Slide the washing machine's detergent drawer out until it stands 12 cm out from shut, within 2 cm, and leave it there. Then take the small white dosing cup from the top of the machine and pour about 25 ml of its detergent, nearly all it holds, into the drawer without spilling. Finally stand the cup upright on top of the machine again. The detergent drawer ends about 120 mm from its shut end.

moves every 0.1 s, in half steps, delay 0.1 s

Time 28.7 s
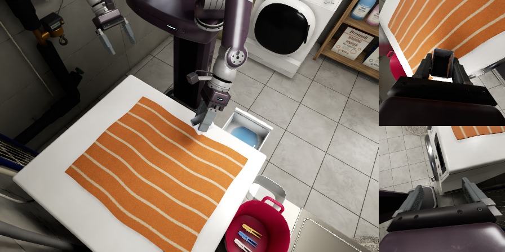C560 R448660426544576453436489424094e434551475 L517658342469582451483546587049e532554409

L389496480508496518500
L389496480506496517500
L389494480506496517500
L389496480508496518500
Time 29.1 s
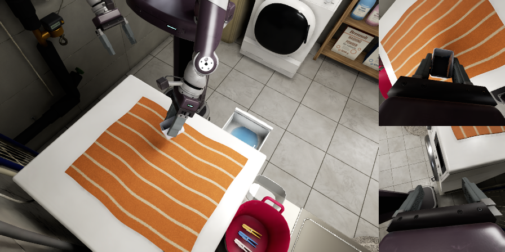C560 R448660426544576453436489424094e434551475 L493657337461580455475538589049e522556404

L392498480508496518500
L392500480505496519500
L389500480505496519500
L389502480508496518500
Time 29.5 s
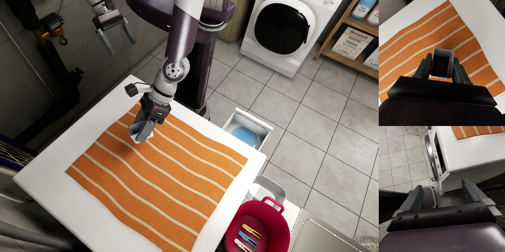C560 R448660426544576453436489424094e434551475 L470658332453578458468529590049e512560400

L390504479508496518500
L390506479508494518500
L392504480507494520500
L392504480507496520500
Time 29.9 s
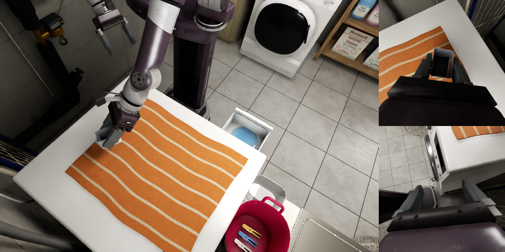C560 R448660426544576453436489424094e434551475 L447659328445574461461518590049e500569395

L392506480509496521500
L396510480509494521500
L407516481506494517500
L423520486504496514500
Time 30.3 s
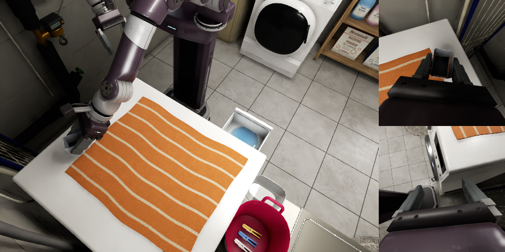C560 R448660426544576452436489424094e434551475 L424662323437569464456506589049e490581392

L445528492503498511500
L466534495
L481530496501500505500
L491520499
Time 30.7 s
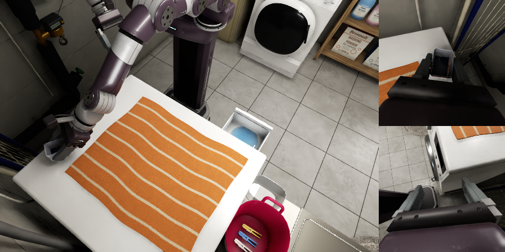C560 R448660426544576452436489424094e434551475 L411668320433565464454501589049e484595390

L499510502
L501502503
hold
hold
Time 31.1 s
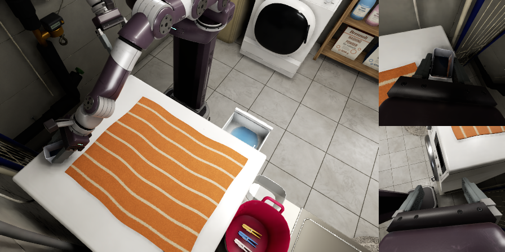C560 R448660426544576453436489424094e434551475 L410671320432564465454500589049e483598389

hold
hold
hold
hold
